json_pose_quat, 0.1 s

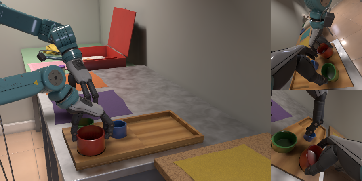R 512 -238 72, -2 10 -99, 98 20 0, 77, tips 16 -1 125, 21 91 126, 5 91 125. L 481 -132 134, 1 1 -100, -62 78 0, 78, tips 15 0 124, 21 -93 125, 4 -93 125. Base. Camera 576 -1049 498, 8 94 -34, 100 -9 0
{"right": {"position": [0.512, -0.238, 0.072], "rotation": [0.039, -0.633, -0.773, -0.031], "gripper": 0.077, "thumb": [0.016, -0.001, 0.125], "index": [0.021, 0.091, 0.126], "middle": [0.005, 0.091, 0.125]}, "left": {"position": [0.481, -0.132, 0.134], "rotation": [0.005, -0.328, 0.945, 0.003], "gripper": 0.078, "thumb": [0.015, 0.000, 0.124], "index": [0.021, -0.093, 0.125], "middle": [0.004, -0.093, 0.125]}, "base": [0.000, 0.000, 0.000]}

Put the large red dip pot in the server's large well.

{"right": {"position": [0.512, -0.239, 0.067], "rotation": [0.025, -0.633, -0.773, -0.020], "gripper": 0.062, "thumb": [0.017, 0.027, 0.125], "index": [0.020, 0.072, 0.125], "middle": [0.005, 0.081, 0.124]}, "left": {"gripper": 0.079}}
